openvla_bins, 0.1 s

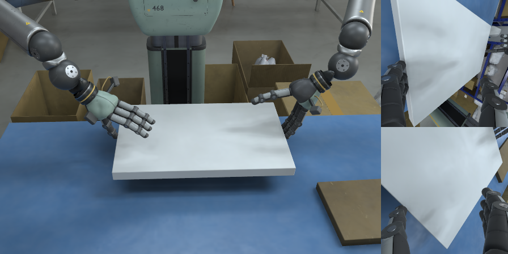R -170 10 1102, 62 61 49, 70 -16 -70, 126, tips 0 -79 144, 23 74 147, 0 74 147, -23 74 147. L 238 -33 1144, -73 56 40, -69 -56 -47, 126, tips 0 76 145, 23 -76 146, 0 -76 146, -23 -75 146. Camera 1599, 0 -80 -60

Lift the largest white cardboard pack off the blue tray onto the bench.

124 138 114 128 128 128 241 128 128 128 128 128 128 128 128 128 128 128 128 124 139 114 128 128 128 239 128 128 128 128 128 128 128 129 128 128 128 128
